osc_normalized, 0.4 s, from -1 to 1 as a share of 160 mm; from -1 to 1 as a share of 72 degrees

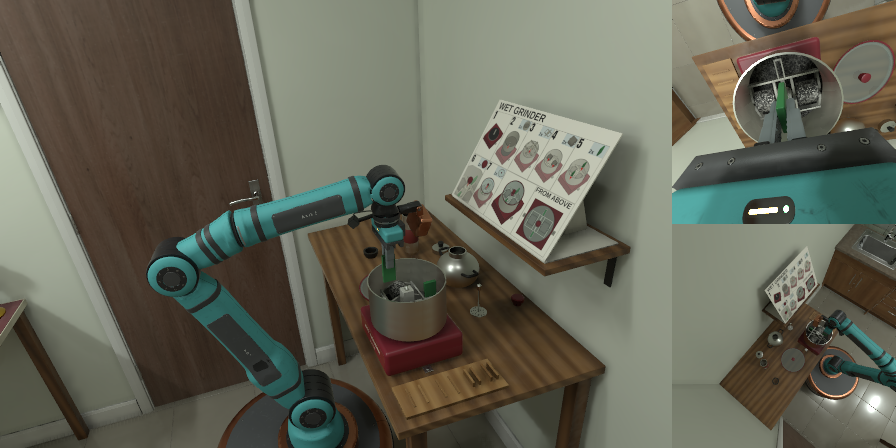R 324 81 292, -3 3 -100, -37 93 3, 9. Camera 385 -924 926, -16 88 -45, 99 12 -12

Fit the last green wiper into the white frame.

[-0.078, -0.067, -0.348, 0.088, 0.089, 0.001, 1.00]
